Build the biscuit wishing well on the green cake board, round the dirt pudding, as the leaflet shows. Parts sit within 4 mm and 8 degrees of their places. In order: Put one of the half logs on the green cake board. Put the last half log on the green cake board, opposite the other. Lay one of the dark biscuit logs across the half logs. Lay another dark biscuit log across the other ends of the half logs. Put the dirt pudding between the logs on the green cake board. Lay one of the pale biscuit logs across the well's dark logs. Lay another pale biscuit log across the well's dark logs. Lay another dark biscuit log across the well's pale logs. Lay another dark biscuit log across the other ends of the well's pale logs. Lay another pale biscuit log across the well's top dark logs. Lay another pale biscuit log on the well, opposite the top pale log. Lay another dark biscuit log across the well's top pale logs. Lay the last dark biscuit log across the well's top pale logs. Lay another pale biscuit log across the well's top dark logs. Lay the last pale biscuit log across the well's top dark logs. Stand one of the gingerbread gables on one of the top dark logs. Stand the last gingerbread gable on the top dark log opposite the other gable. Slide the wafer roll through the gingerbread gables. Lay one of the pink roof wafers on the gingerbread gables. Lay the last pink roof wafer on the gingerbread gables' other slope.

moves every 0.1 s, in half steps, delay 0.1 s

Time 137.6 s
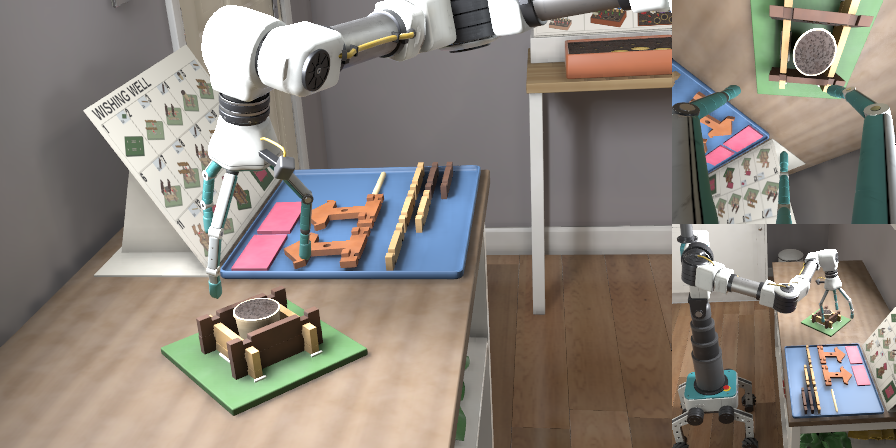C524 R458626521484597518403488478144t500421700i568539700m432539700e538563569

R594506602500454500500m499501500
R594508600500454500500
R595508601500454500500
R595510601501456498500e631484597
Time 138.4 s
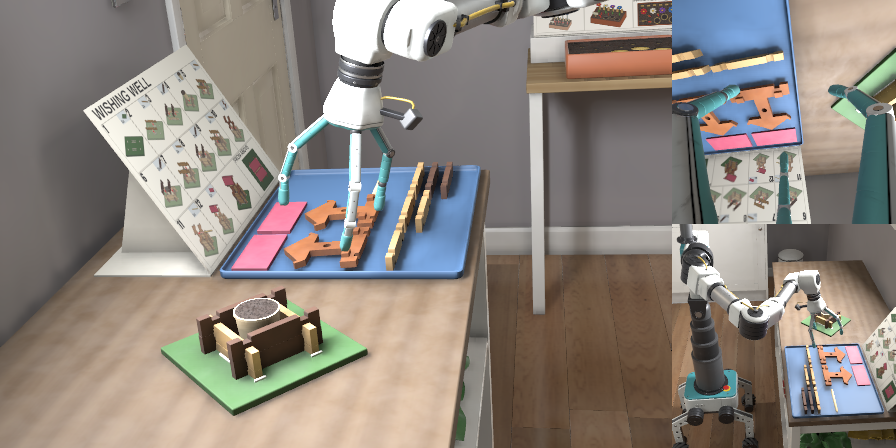C524 R488629554475597508427487433148t500420699i570540699m430541700e578561605

R541534539501482498500
R522530521501490498500
R509516505
hold
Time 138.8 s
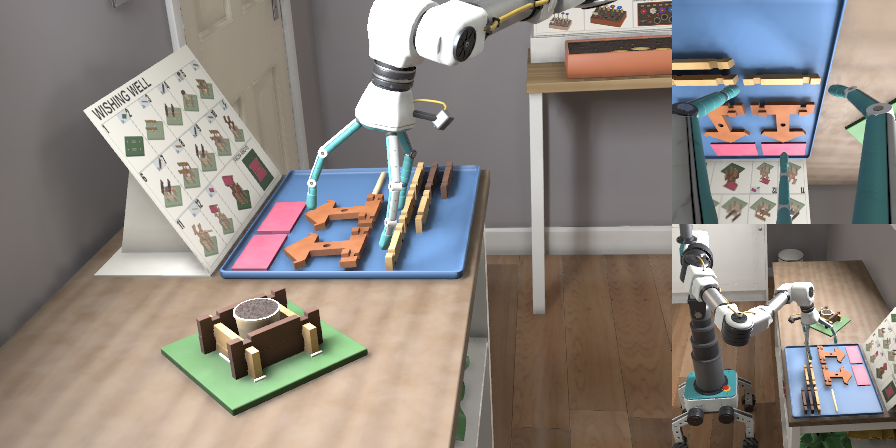C524 R496635563474597505436487424148t500420699i570540699m430541700e590561610

hold
hold
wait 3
R501504498
R504514498
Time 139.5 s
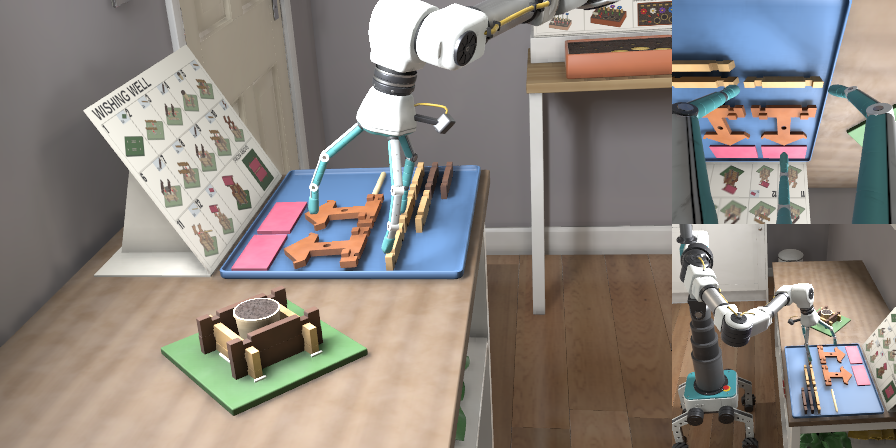C524 R496636563475597505436487424148t500420699i570540699m430541700e591561610

R504524498
R504530498
R502528497
R501520498
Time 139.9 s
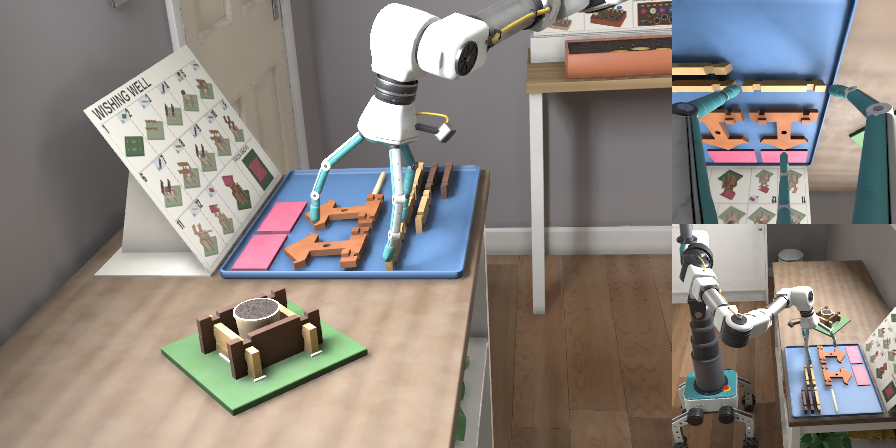C524 R497640563475597505436487424148t500420699i570540699m430541700e591562610

hold
R501502498
hold
Rt500504500i497498500m502499500
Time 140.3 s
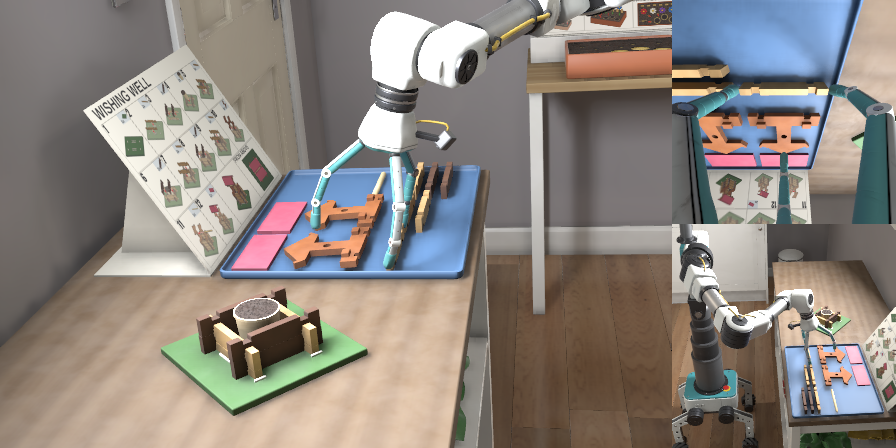C524 R496642563475597505436487424148t500420699i570540699m430541700e591563610

Rt500509500i492495500m507496500
Rt500513500i489493500m510494500
Rt500500501i500499501m510494500
Rt500504501i494493502m502499501
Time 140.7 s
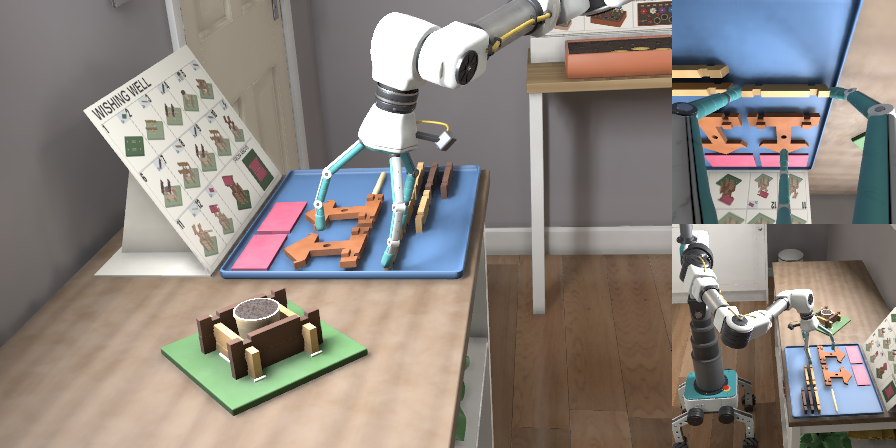C524 R496642563475597505436487424135t500426699i566541698m439536700e591563610

Rt500509502i487489503m505497502
Rt500511501
Rt500511501m505497501
Ri490487501
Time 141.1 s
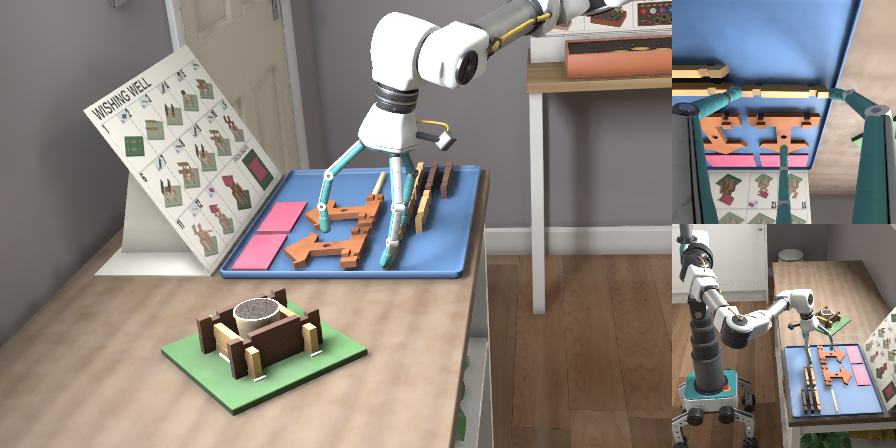C524 R496642563475597505436487424130t500426700i564541700m444532701e591563610

hold
Ri490486501
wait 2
R500484496
R498472492500498500500i491485502
R486452477500494500500
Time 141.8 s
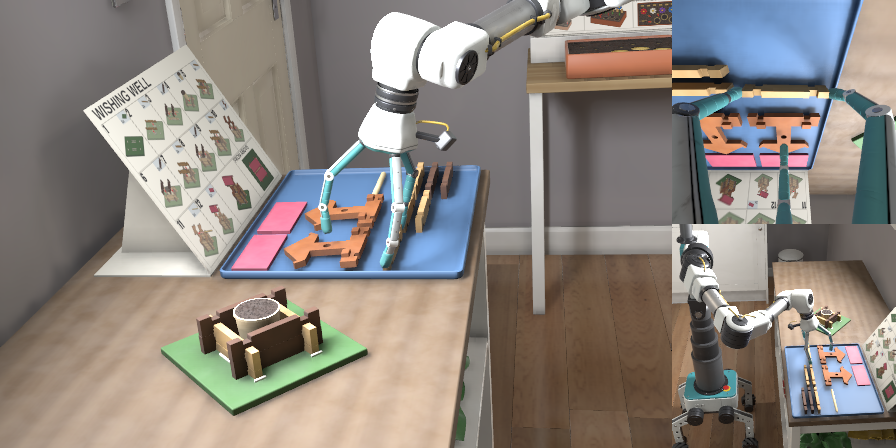C524 R497642563475597505436487424129t500426700i564541699m446531702e591563610

R474440458500488500500
R456440431500480500500e440488480
R440450410500474500500e418492469
R431462394500468500500
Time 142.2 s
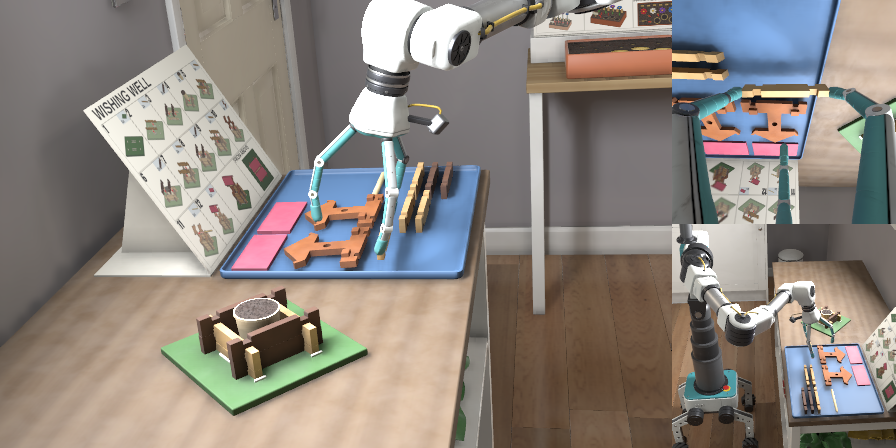C524 R493634558474597503441487420130t500426700i566540700m446531702e586562608

R425472389502466501500
R425476386502466501500
R426480387500466500500
R427480385500466500500
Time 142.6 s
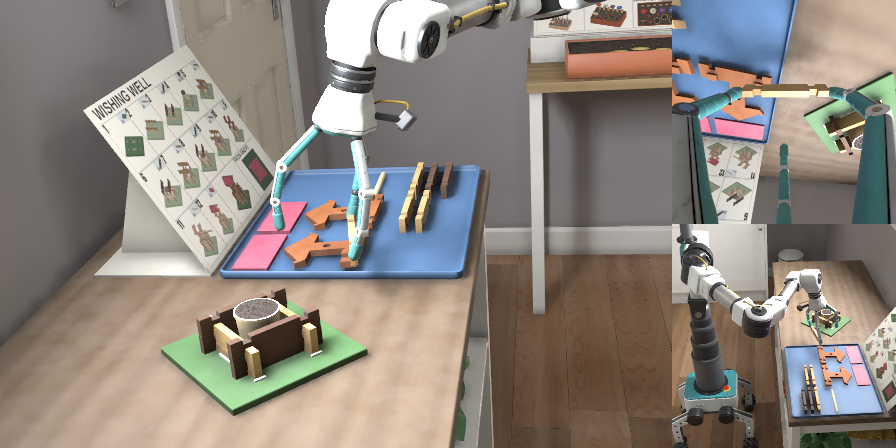C524 R481629540474597499456487411130t500426700i566540700m446531702e569562600

R427482385499466502500e412494430
R427482385501466503500e413492423
R427480385501466503500
R427480385499466502500
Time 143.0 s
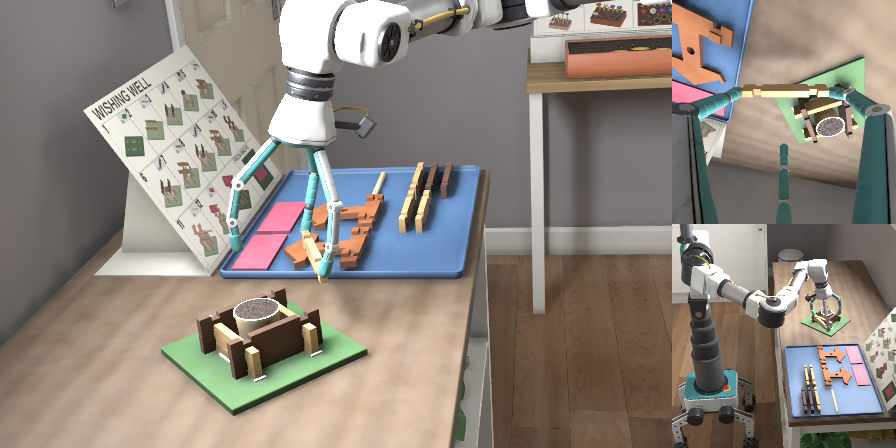C524 R468626521475597494475487404130t500426700i566540700m446531702e553561588

R427480385500466500500
R427484385500464500500
R431490387502466501500
R440502400501470503500
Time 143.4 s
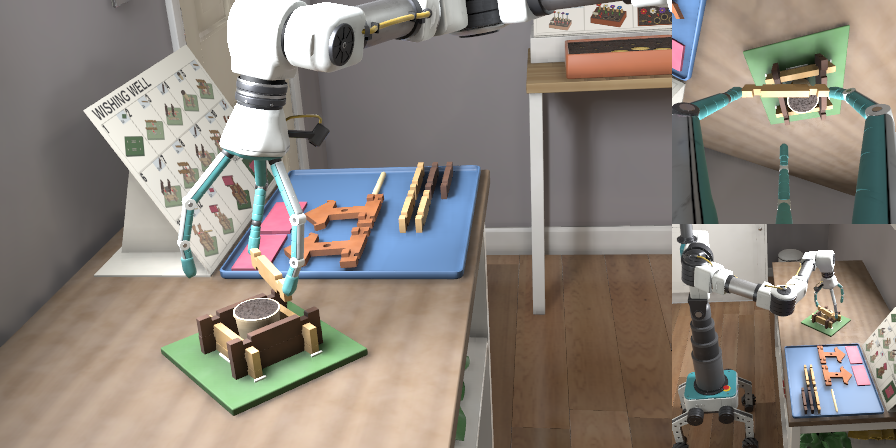C524 R456624502477597489494487401130t500426700i566540700m446531702e540560572

R451512416501476503500
R468520445499484502500
R484522469499490502500
hold
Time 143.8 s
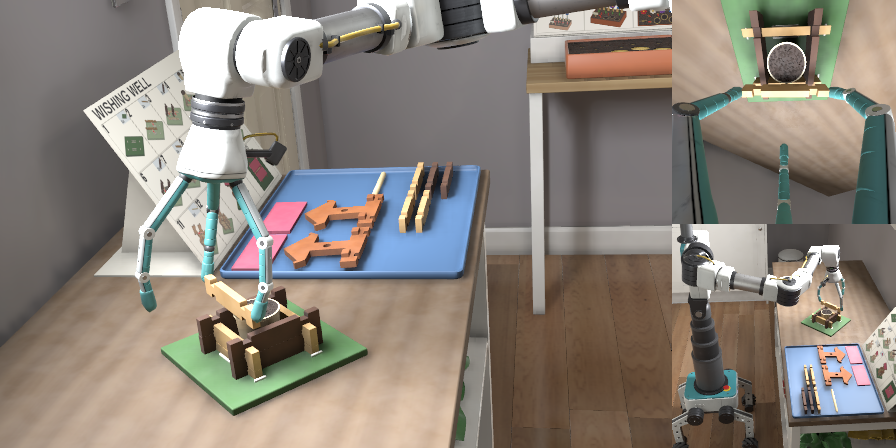C524 R447625488479597486509488401130t500426700i566540700m446531702e532560558

hold
R501500498
hold
hold
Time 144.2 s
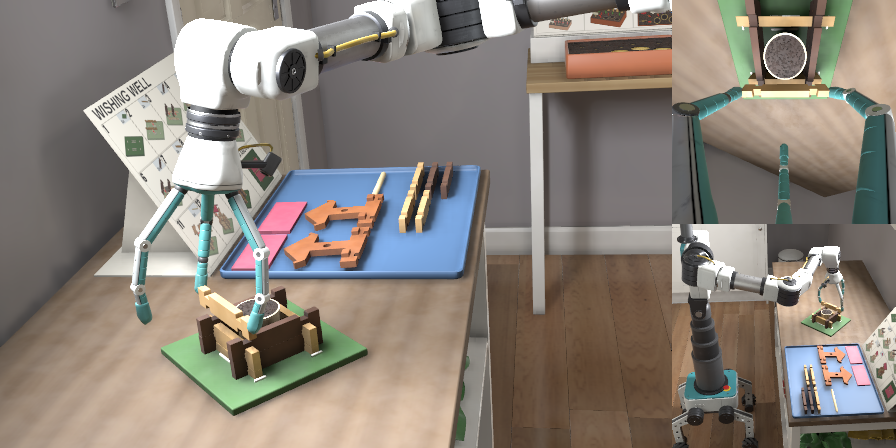C524 R446627486479597485511487401130t500426700i566540700m446531702e531562557

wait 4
R501502498502502497500
R501506498504502493500
R501510498
R502512497e494500487
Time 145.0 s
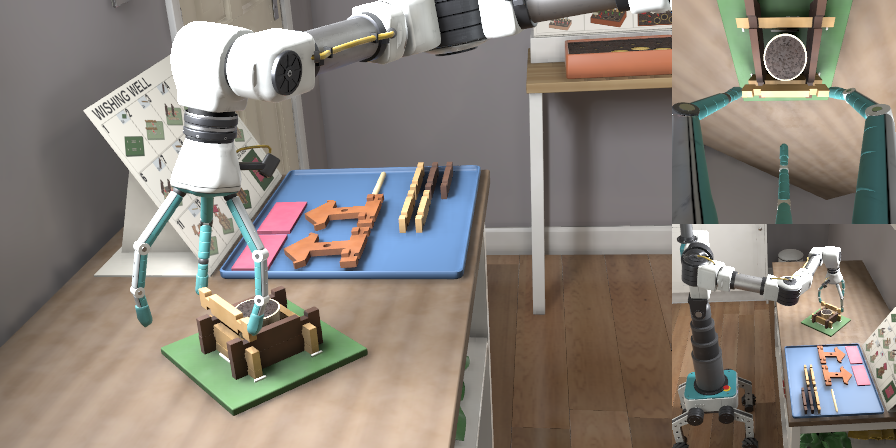C524 R446628487481597486510488401130t500426700i566540700m446531702e531562556

R504512498e499500497
R504510498
R502508497
hold
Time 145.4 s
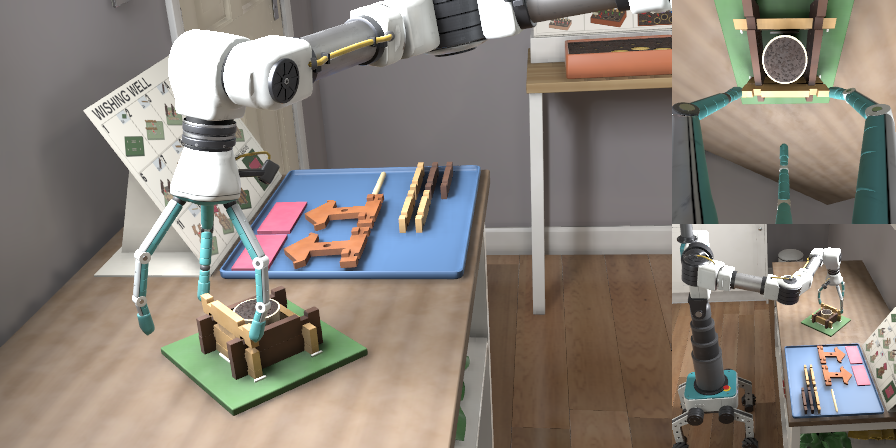C524 R446630486482597487510489401130t500426700i566540700m446531702e530561555

R501502498
hold
hold
hold
hold
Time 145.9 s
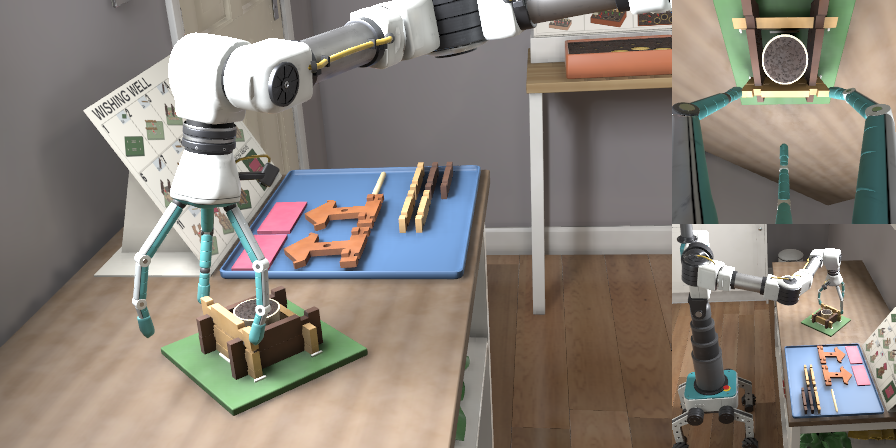C524 R446631486481597487510489401130t500426700i566540700m446531702e530562555

hold
R502500497
R502504497
hold
R500504496t500508501i492489501
Rt500503501i497496501
Rt500499500i501500500
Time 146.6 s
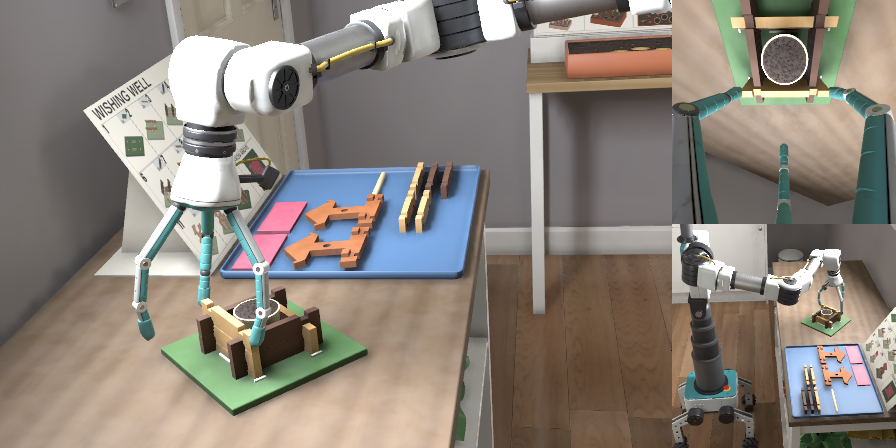C524 R446632486481597487510489401130t500426700i566540700m446531702e530562554

Rt500499500i501501500m499501500
Rt500499500i502501500m498501500
Rt500498500i502501500m497502500
Rt500495500i505502500m492504500
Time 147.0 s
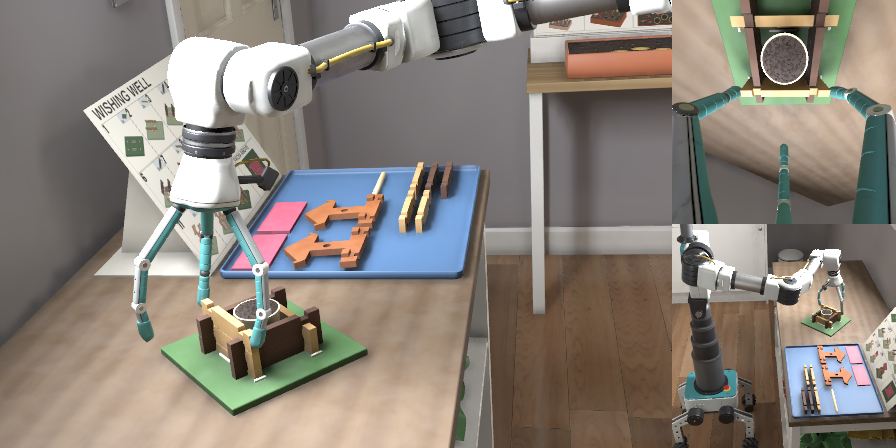C524 R446632486482597487510489401133t500424699i568542699m445532702e530562554

Rt500494500i505502500m487508499
Ri503500500m488507498
Ri500498500m492504498
Rm496502499
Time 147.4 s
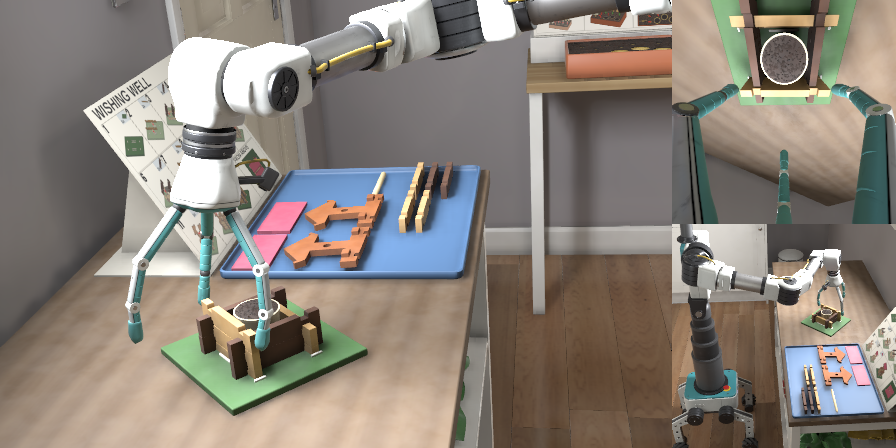C524 R446632486481597487510489401151t500417699i573544699m432539701e530562554

hold
hold
R505486503
R508472510500504500500
R520460536500508500500
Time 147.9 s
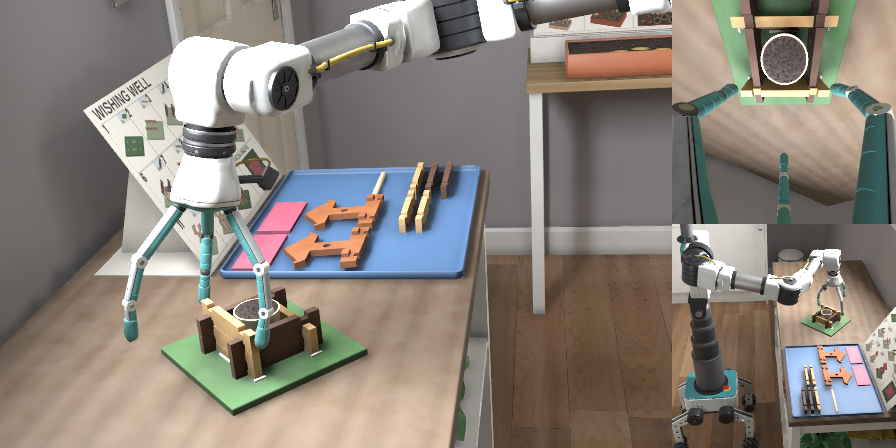C524 R446632486481597487510489401153t500417699i572542699m428541700e530562554

R535460561500514500500t500502500i498499500m502499500
R549470593502520501500t500504501i495497501m504498501
R559482611501524503500t500509501i489494502m510494502
R564494621499526502500t500501500i498499500m501499500e572498612
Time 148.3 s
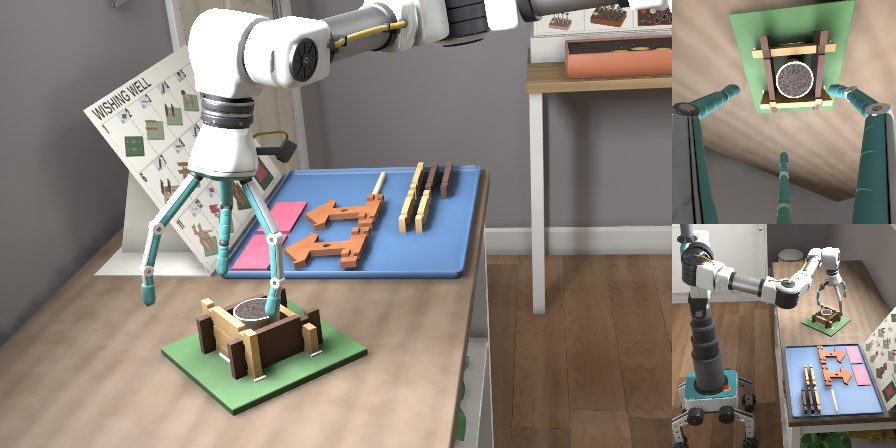C524 R451626497480597489502489401146t500420700i569540700m431540700e534561563

R568500626499526502500t500497499i504502499m497502499
R568502626500526500500i506503499
R569504624500526500500
R567504623500526500500
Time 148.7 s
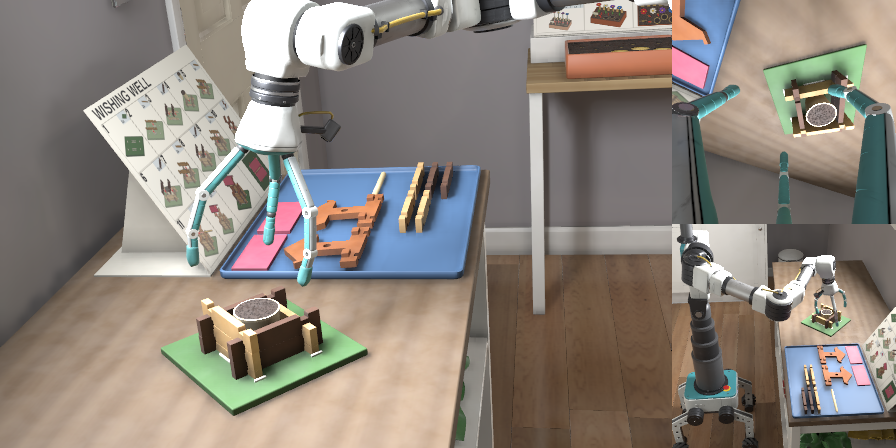C524 R462626519477597492487488402148t500420699i570540700m431540700e547561582

R566502625500526500500
R566502625500526500500
R566502625500526500500e600490571
R567504623500526500500e603486565
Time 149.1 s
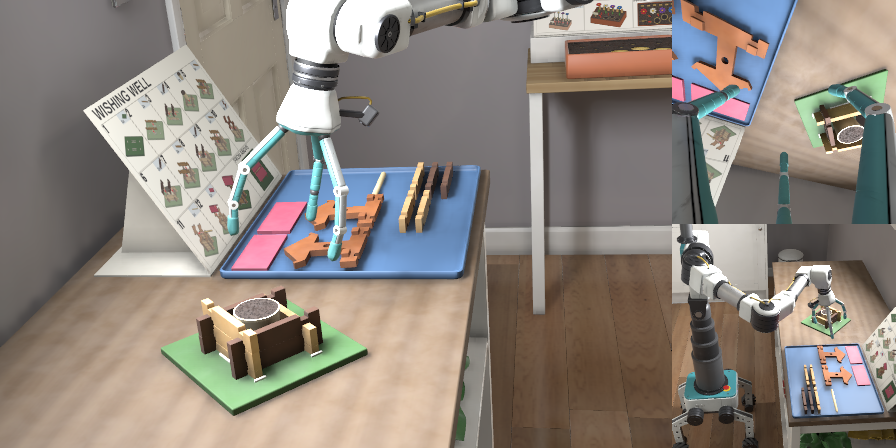C524 R473627540475597495472488405148t500420699i570540700m430540700e563561596

R569504624500526500500
R569504624500526500500
R569502624500526500500
R569502624500526500500
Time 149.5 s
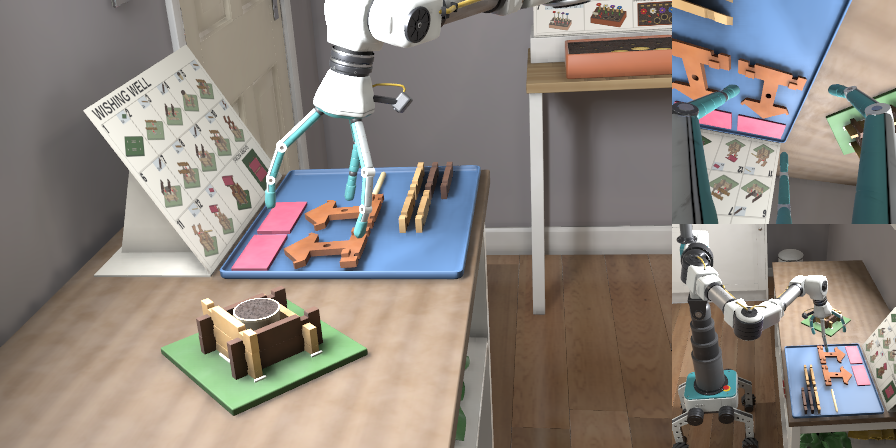C524 R483628561474597498459487410148t500420699i570540700m430540700e580559606

R569502624500526500500
R570506623500526500500
R568510619501526498500
R561520608503524499500
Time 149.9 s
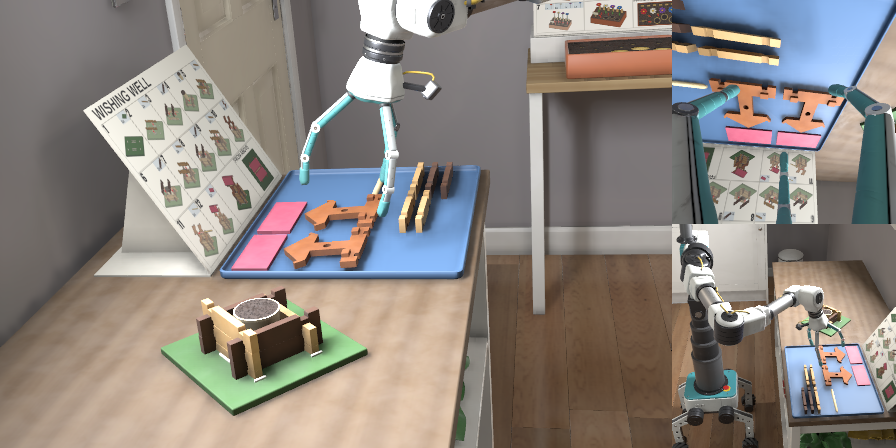C524 R495629582474597502446487417148t500420699i570540700m430540700e598556612

R551528590502520501500
R534532559502514501500
R521528531
R510518511
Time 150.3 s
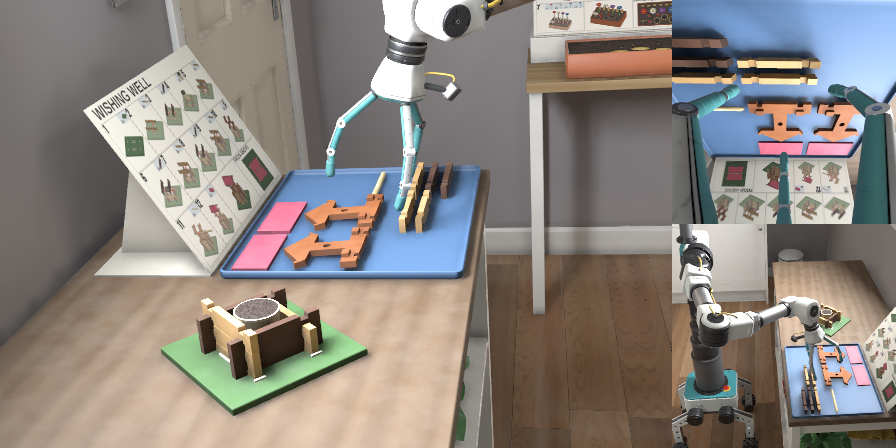C524 R502634596474597505437487423148t500420699i570540700m430540700e610554614

R503508502
hold
hold
hold
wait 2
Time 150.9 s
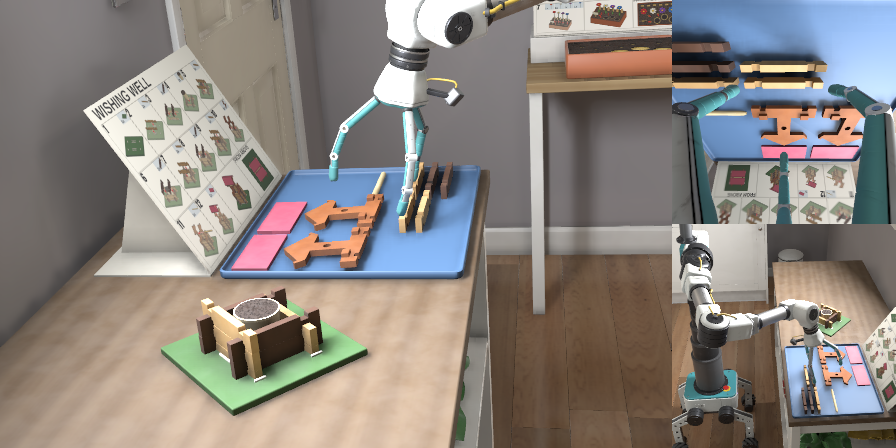C524 R503636597474597505437487424148t500420699i570540700m430540700e611555614

hold
R501504498
R501512498498500499500
R501524498
R499530497
R499526497
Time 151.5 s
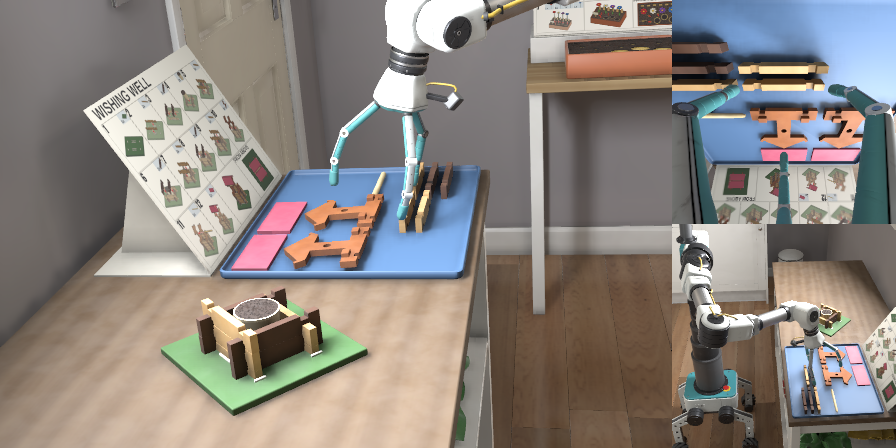C524 R503639598475597505436487424148t500420699i570540700m430540700e610555614

R502518497
hold
hold
R501498498
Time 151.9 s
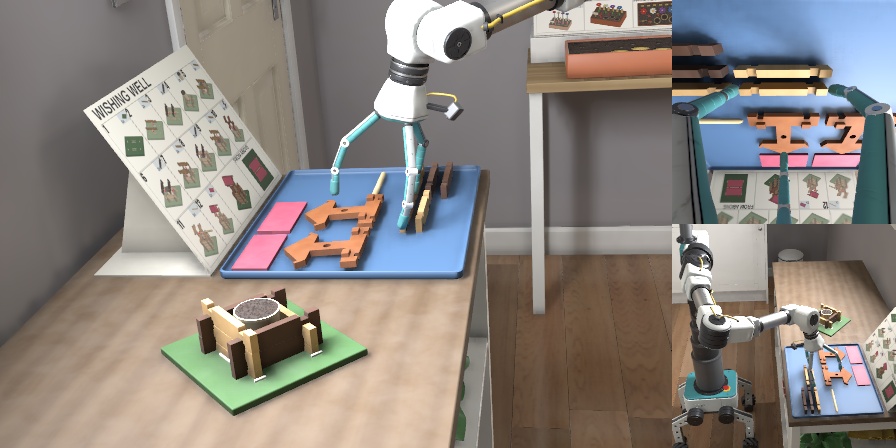C524 R503642597475597504436487424148t500420699i570540700m430540700e610556614

Rt500503500i498499500m501499500
Rt500509500i493496500m506496500
Rt500512500i490495500m509495500
Rt500500501i501500500m509495500
Rt500503501i496494501m501500500
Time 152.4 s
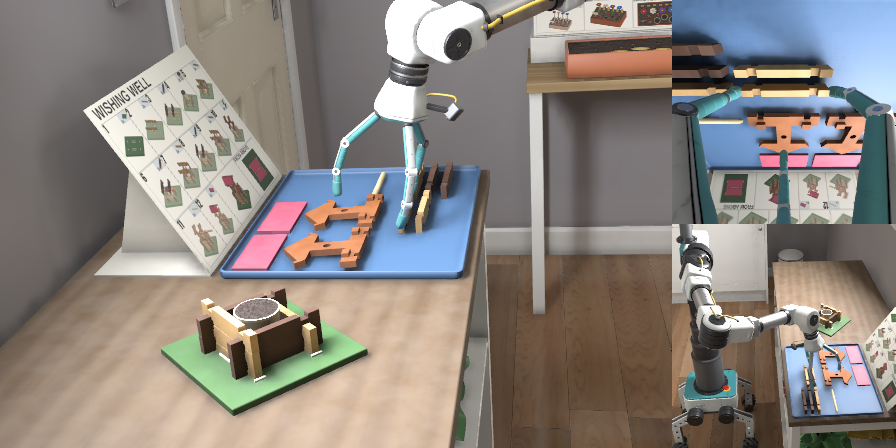C524 R503642598475597504436487424138t500425699i566541699m436537700e610556614

Rt500508501i490490502m504498501
Rt500511500i487491502m505497501
Rt500511501i486490502m507496501
Ri488488502
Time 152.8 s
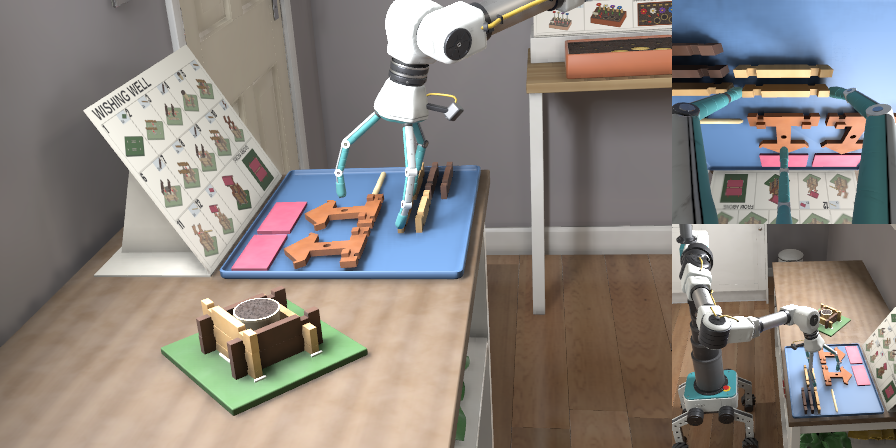C524 R503642598475597504436487424132t500426699i566541699m442533701e610556614

Rt500509501i490487502
Ri490486502
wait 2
R500484496
R499470490
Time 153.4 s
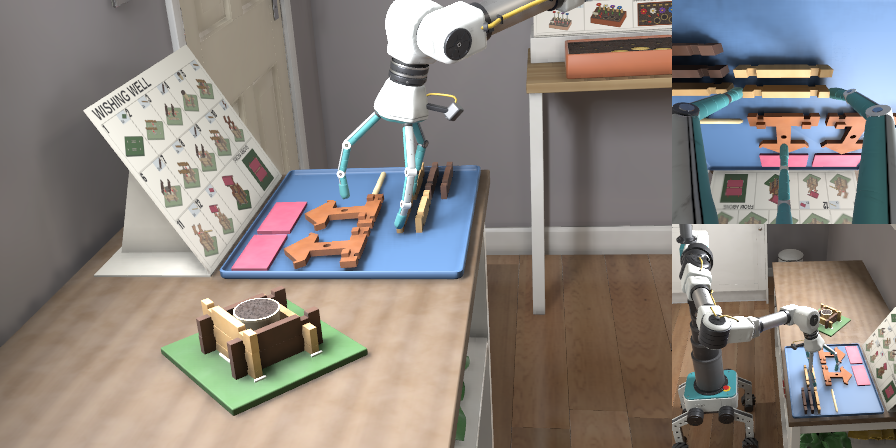C524 R503642598475597504436487424129t500427699i565541700m446531701e610556614

R490450470502494501500e488488500
R480440448502488501500
R466442418500480500500
R457452394500476500500
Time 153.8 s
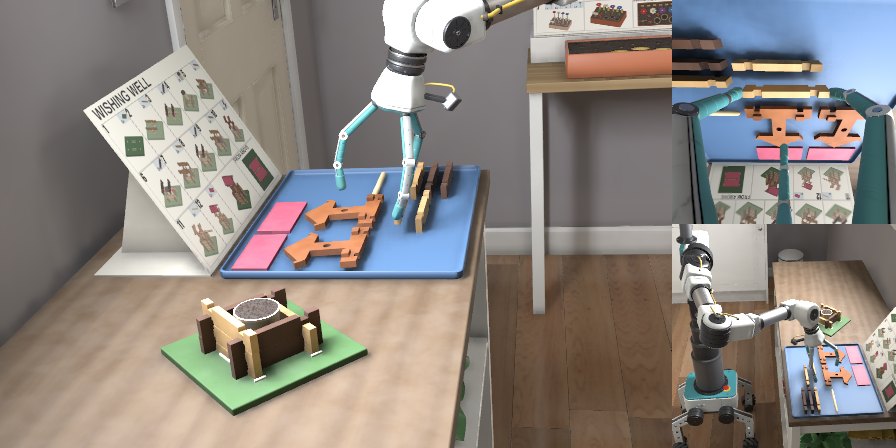C524 R501636594474597504439487422129t500427699i565541700m446531701e608555614

R450466378500472500500
R447476372500470500500
R448480370500470500500i490486502
R447482369500470500500e408512470
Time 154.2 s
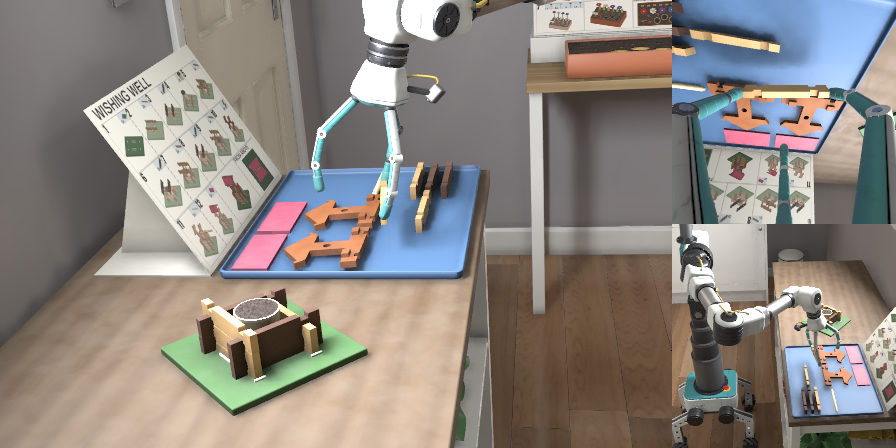C524 R493630576474597501451487414129t500427699i565541700m446531701e596557612

R449482368500470500500e406506466
R449482368500470500500
R449484368500470500500
R448484370500470500500
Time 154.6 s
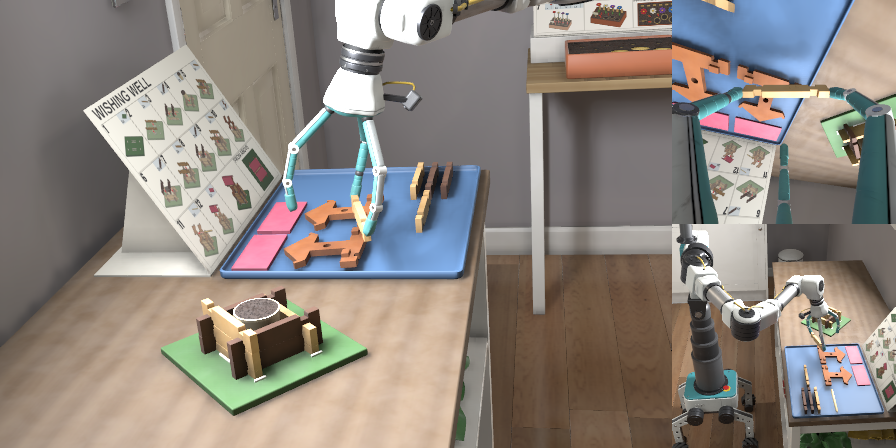C524 R485627554475597496466487407129t500427699i566541700m446531701e580558606

R449482368499470502500
R449482368499470502500
R451482369499470502500
R451484369500470500500e411498427
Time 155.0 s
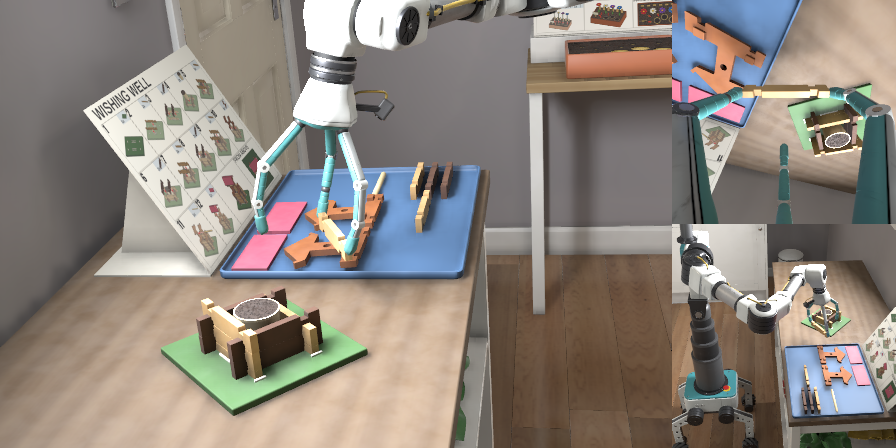C524 R476625533476597492483487402129t500427699i566541700m446531701e564560597

R452486368500470500500e413494421
R451490369500470500500i490485502
R457502382501472503500
R463516403499478502500
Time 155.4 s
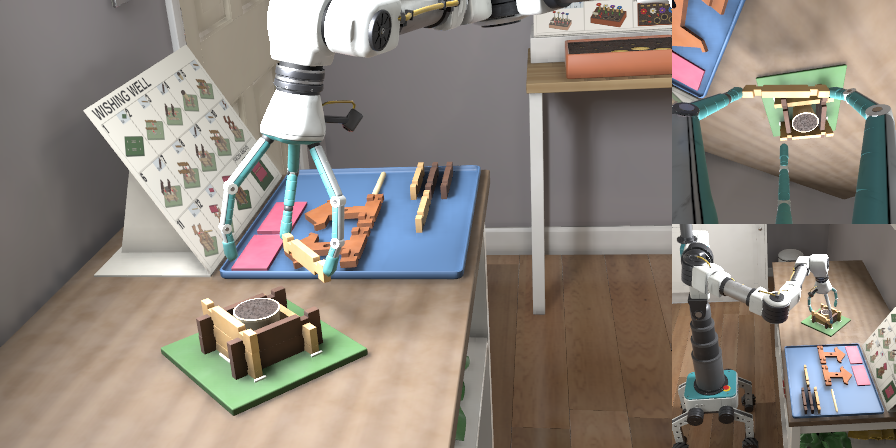C524 R467623511478597488500487401129t500427699i566541700m446531701e549560584

R477522434499486502500
R490522463499492502500
R498516485
hold
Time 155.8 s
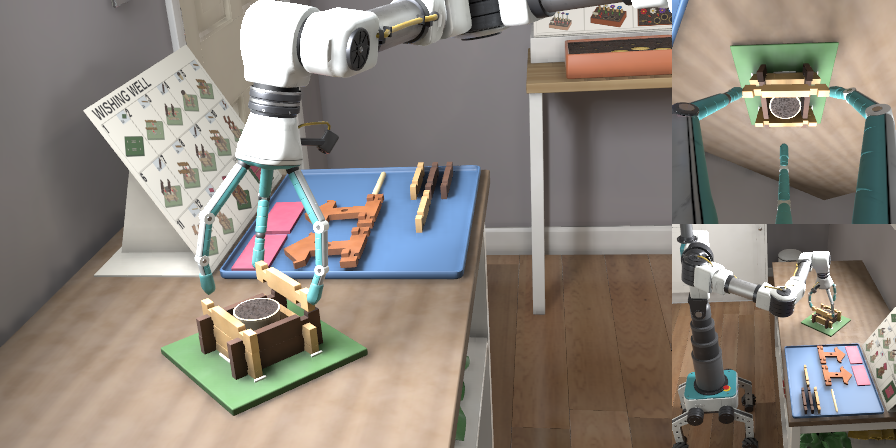C524 R462626498479597485510487401129t500427699i567540700m446531701e542562575

hold
hold
hold
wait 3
R500498500502500497500
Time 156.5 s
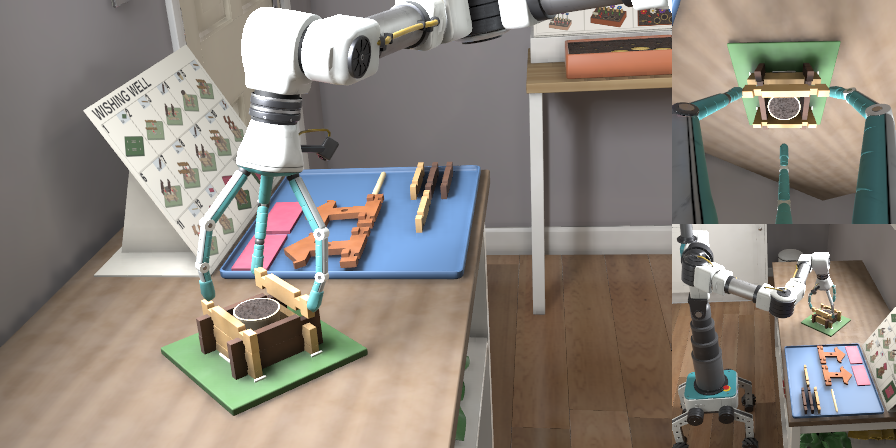C524 R462628498478596485510487401129t500427699i567540700m446531701e542563575

R499500502503502495500
R500502500505502496500
R501504498
R501506498
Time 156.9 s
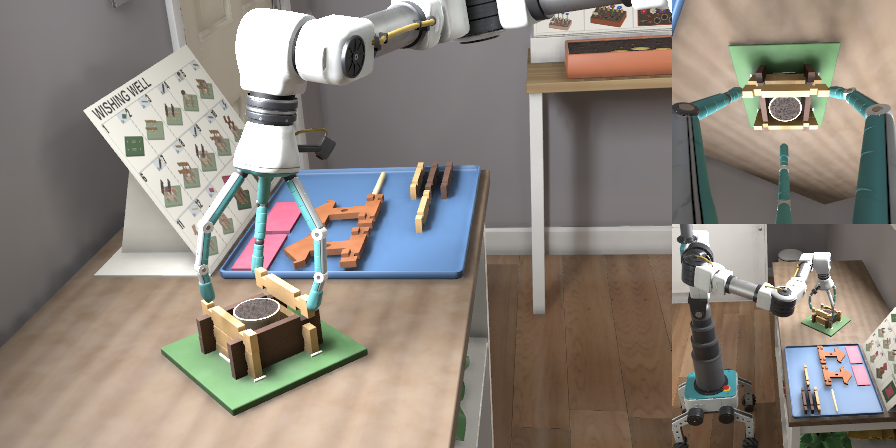C524 R462628498480597486510488401129t500427699i567540700m446531701e541562574

R501508498
R501508498
hold
hold
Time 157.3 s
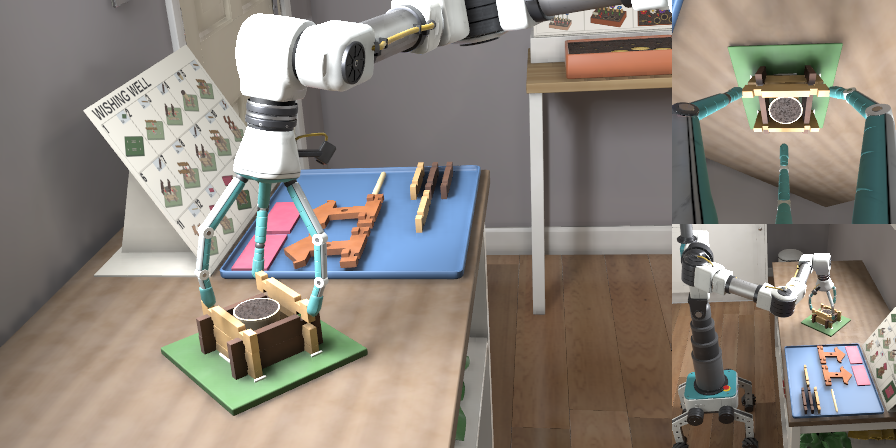C524 R462630498480597487509489401129t500427699i567540700m446531701e541563573

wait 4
Rt500510501i489487502
R502500497
R502502497
R502504497
R501504498
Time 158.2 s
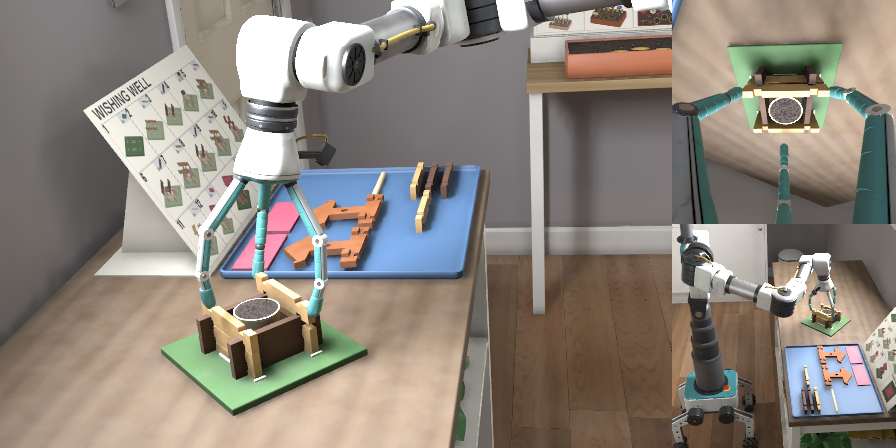C524 R462630498480597487509489401129t500427699i567540700m446531701e541563573

hold
R501502498
hold
hold
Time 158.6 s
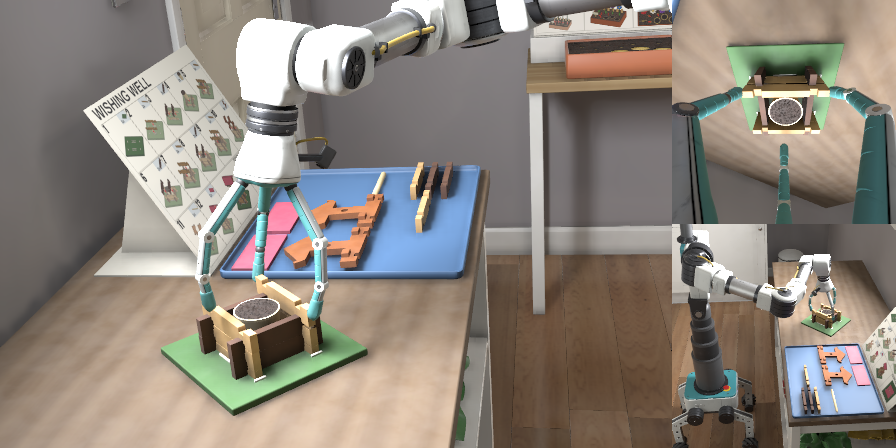C524 R462631498480597487509489401129t500427699i567540700m446531701e541563573

hold
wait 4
R502502497
hold
R502504497t500507501i491490501
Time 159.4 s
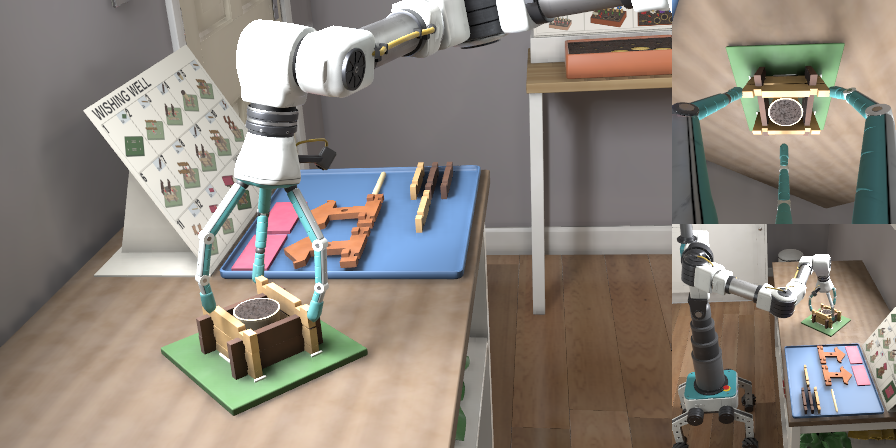C524 R462631498480597487509489401129t500427699i567540700m446531701e541564573

R501500498t500502500i497497500
Rt500499500i501500500m499500500
Rt500499500i501500500m499501500
Rt500498500i502500500m498501500
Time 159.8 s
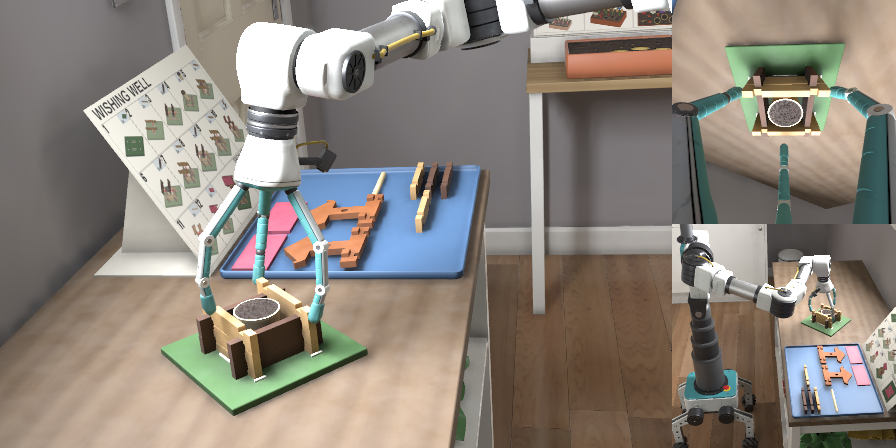C524 R462632498480597487509489401132t500425699i568542699m446531701e541564573

Rt500498500i502501500m497502500
Rt500495500i505502501m492504500
Rt500493500i507503500m486508499
Ri504501500m487507498
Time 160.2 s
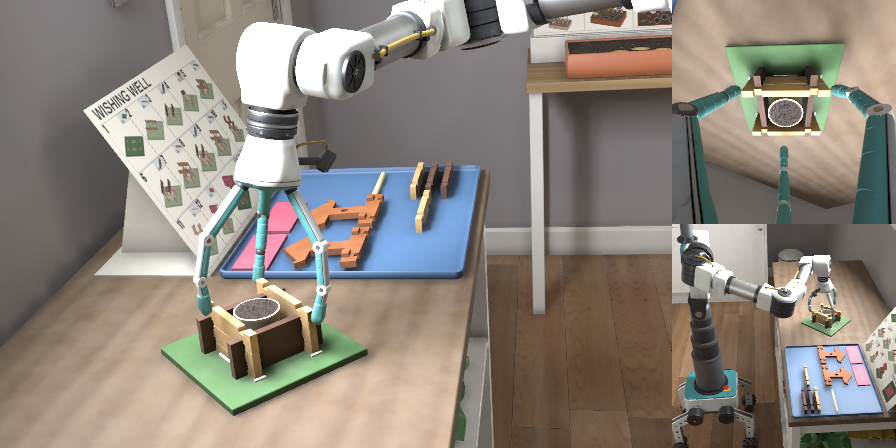C524 R462632498480597487509489401143t500421699i573544700m439535701e541564573

Ri500499500m492505499
Ri498498500
Ri497498500m499501500
hold
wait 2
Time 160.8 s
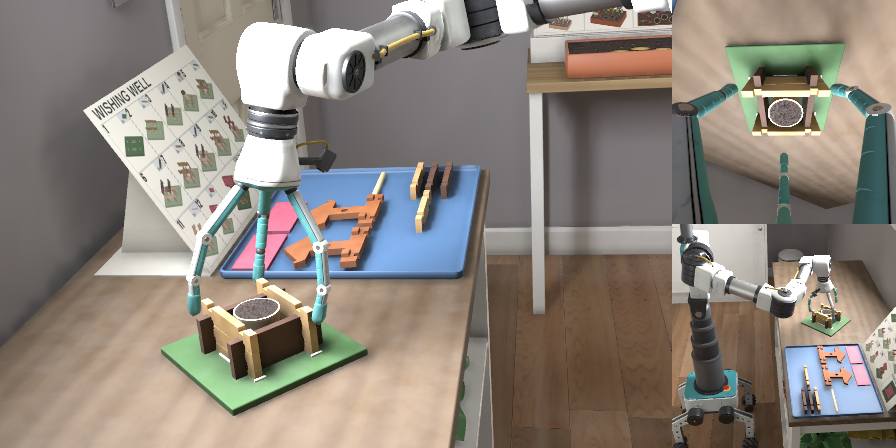C524 R462632498480597487509489401153t500417699i572542699m429541700e541564573

R503486502
R506474509498502499500
R518462532500506500500
R530460558500512500500t500503500i498498500m501499499
R543468590500516500500t500505501i495497501m504498501e557484572
